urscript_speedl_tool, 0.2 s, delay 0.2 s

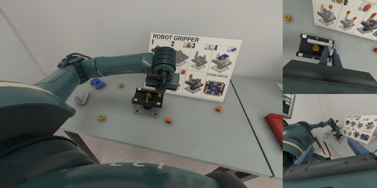R 390 123 -34, -72 19 66, 68 5 73, 110. L 82 360 385, 10 90 42, 97 0 -23, 13. Base. Head 33 45. Camera 486, 0 70 71, 100 0 0

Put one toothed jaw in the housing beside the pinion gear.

speedl(in_tool([0.000, 0.000, 0.000, 0.00, 0.00, 0.00]), a=5) # right
rq_move(0) # right
speedl(in_tool([-0.009, 0.001, 0.020, 0.00, 0.00, 0.00]), a=5) # left
rq_move(238) # left
set_base([0.000, 0.000, 0.00])
set_head([0.00, 0.00])
